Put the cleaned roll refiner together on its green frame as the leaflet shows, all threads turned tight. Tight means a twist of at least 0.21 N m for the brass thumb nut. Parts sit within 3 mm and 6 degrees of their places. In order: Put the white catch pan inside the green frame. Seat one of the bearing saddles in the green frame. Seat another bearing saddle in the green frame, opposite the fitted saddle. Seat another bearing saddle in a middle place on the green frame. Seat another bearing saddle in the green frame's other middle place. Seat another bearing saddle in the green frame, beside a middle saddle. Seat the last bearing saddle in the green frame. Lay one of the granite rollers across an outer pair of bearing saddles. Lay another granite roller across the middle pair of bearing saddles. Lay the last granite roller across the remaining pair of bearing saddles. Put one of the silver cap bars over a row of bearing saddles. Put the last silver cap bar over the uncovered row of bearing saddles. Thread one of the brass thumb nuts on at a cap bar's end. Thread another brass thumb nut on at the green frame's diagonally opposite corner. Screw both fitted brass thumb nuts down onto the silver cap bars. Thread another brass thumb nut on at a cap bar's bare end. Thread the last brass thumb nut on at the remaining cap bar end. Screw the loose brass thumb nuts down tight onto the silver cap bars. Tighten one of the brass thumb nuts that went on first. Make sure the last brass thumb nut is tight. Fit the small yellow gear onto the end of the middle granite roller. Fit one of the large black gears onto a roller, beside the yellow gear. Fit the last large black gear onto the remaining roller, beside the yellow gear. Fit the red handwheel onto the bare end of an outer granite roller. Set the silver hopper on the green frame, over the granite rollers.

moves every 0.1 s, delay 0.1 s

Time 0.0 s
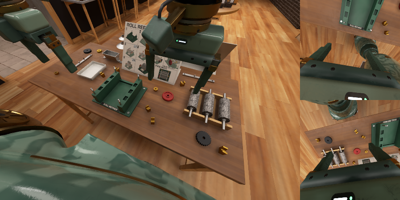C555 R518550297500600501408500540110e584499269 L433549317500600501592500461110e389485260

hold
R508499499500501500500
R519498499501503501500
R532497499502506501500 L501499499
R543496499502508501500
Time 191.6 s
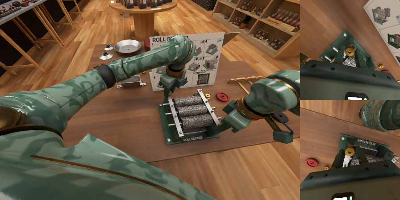C555 R574599286500600500425500434037e629546239 L526600329500600499566501575036e459569326

R500499499500446500500 L500499499500445500500
R500499499500446500500 L499499499500445500500e495485506
R500499500501446500500 L499500499500445500500
R500499500501447500500 L500500500500445500500
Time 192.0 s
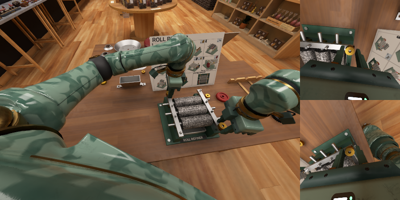C555 R574599286500600500498500400035e629541239 L526599329499600499488501599035e457562329

R500499499500447500500 L500499499500445500500
R499499499500446500500 L500499499500445500500
R499499500500446500500 L499500499500446500500e498487503
R500500500500446500500 L499500499500445500500
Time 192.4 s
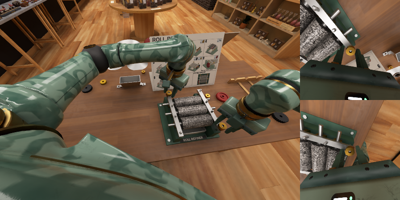C555 R574598286500600501571500430035e629536239 L526599329500600499418500558035e455554331

R500500499500446500500e499487500 L499499500500445500500
R500499499500446500500 L500499500500445500500
R500499500500446500500 L500499499500445500500
R500499500500447501500 L499500499500445500500
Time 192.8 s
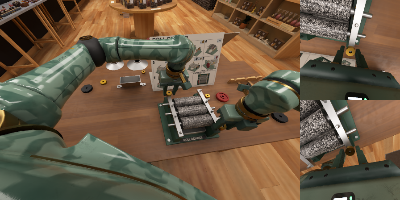C555 R574599287501600501600499505035e628531240 L526600329500600499403500478035e454548333

R500499500500447501500 L499500500499446500500
R500499499500446500500 L500499499499446500500
R499500499500446500500 L500499499500445501500e501487501
R499499500500446500500e497488502 L500499499500445501500
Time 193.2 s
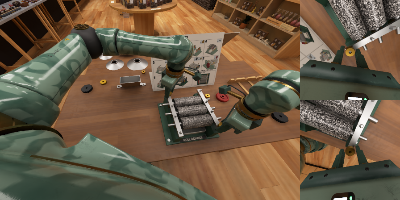C555 R574599286500600500557500582035e627526240 L526599329500600499461499408035e454539333

R500499500500446500500 L500500500500445500500
R500499499500447500500 L499499500500445500500
R500500499500447500500 L499500499500445501500
R500500500500446501500 L500499500500445500500
